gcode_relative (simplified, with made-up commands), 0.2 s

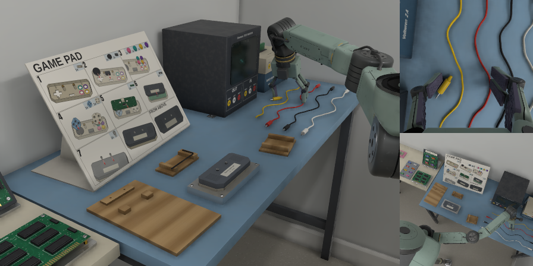R 681 -594 19, -4 -35 -94, -99 -11 8, 92. Base. Camera 152 703 487, 52 -75 -41, -82 -57 0

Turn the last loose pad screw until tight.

G91 G1 X11.5 Y5.8 Z5.5 A2.4 B-1.4 C-1.7 S51.9
